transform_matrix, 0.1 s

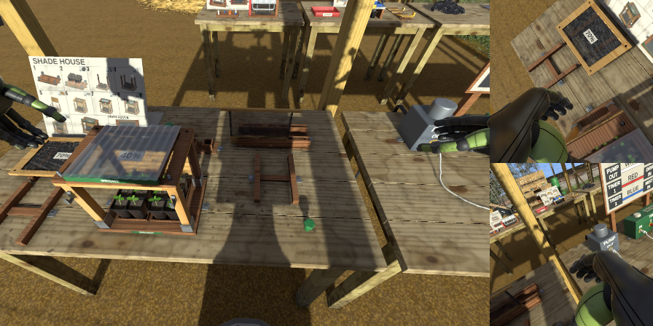R 455 -359 316, 57 58 -58, 71 -70 0, 79, tips 15 0 124, 21 94 125, 4 94 125, -12 93 122, -28 95 107. L 474 453 295, 5 -58 -81, 0 -81 58, 81, tips 15 1 124, 21 -95 125, 4 -94 125, -13 -92 121, -27 -94 107. Base. Head 2 48. Camera 101 3 609, 67 3 -74, 4 -100 0
right matrix: 0.408 0.712 0.571 0.455 0.417 -0.702 0.578 -0.359 0.813 0.003 -0.583 0.316; gripper: 0.079; thumb: 0.015 0.000 0.124; index: 0.021 0.094 0.125; middle: 0.004 0.094 0.125; ring: -0.012 0.093 0.122; little: -0.028 0.095 0.107
left matrix: 0.999 0.003 0.049 0.474 0.031 -0.811 -0.584 0.453 0.038 0.585 -0.810 0.295; gripper: 0.081; thumb: 0.015 0.001 0.124; index: 0.021 -0.095 0.125; middle: 0.004 -0.094 0.125; ring: -0.013 -0.092 0.121; little: -0.027 -0.094 0.107
base: 0.000 0.000 0.000
head: 0.041 0.833

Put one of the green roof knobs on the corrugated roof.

right matrix: 0.407 0.712 0.571 0.455 0.417 -0.702 0.578 -0.359 0.813 0.003 -0.583 0.316; thumb: 0.015 0.001 0.124; ring: -0.012 0.094 0.122; little: -0.028 0.096 0.107
left matrix: 0.999 0.004 0.049 0.473 0.032 -0.811 -0.585 0.453 0.038 0.586 -0.810 0.295; gripper: 0.096; thumb: 0.015 0.011 0.123; index: 0.023 -0.103 0.125; middle: 0.006 -0.105 0.125; ring: -0.011 -0.045 0.087; little: -0.021 -0.046 0.094
